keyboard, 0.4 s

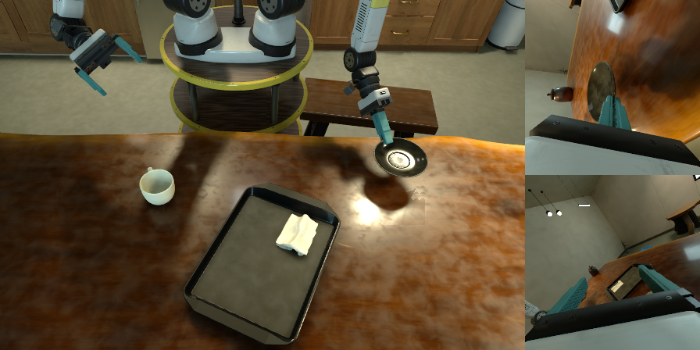R -350 557 830, 69 7 -72, -69 38 -62, 110. L 380 786 844, 30 58 -76, -20 82 54, 4. Camera 874, 1 75 67, 100 -1 0

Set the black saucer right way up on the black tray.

L> a65 s58 e4 x4
